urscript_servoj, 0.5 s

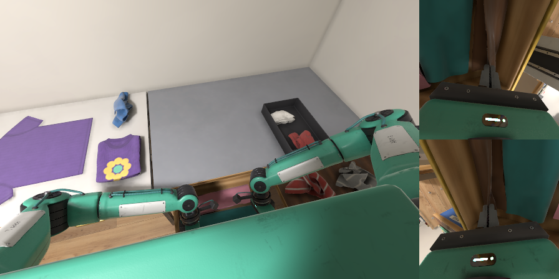R joints 61 47 -123 112 84 -64 -26, 215 -249 738, -60 -1 -80, 80 2 -60, 2. L joints 43 21 -101 102 78 -77 -5, 206 14 739, -60 -2 -80, -80 -2 60, 2. Torso joints 726. Base. Head -12 54. Camera 126 -17 1507, 57 -12 -81, -21 -98 0
servoj([1.0567, 0.8280, -2.1384, 1.9537, 1.4623, -1.1127, -0.4585]) # right
rq_move(250) # right
servoj([0.7591, 0.3670, -1.7625, 1.7878, 1.3583, -1.3403, -0.0937]) # left
rq_move(250) # left
set_torso([0.726])
set_base([0.000, 0.000, 0.0000])
set_head([-0.2114, 0.9416])

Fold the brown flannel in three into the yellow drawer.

servoj([1.0351, 0.8118, -2.1349, 1.9163, 1.4068, -1.0774, -0.4495]) # right
rq_move(248) # right
servoj([0.7535, 0.3541, -1.7751, 1.7449, 1.3067, -1.3206, -0.1036]) # left
rq_move(248) # left
